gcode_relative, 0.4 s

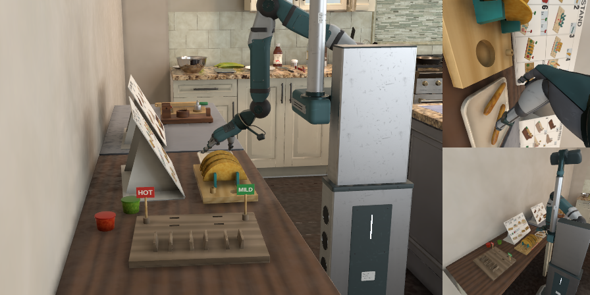R 255 450 63, 60 21 -77, -32 95 1, 69, tips 16 -11 124, 15 104 124, 6 43 75. Base. Camera -1795 694 597, 96 -12 -25, -13 -99 -1

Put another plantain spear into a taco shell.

G91 G1 X4.6 Y-0.7 Z-12.0 A-0.3 B-0.6 C0.7 S69.3
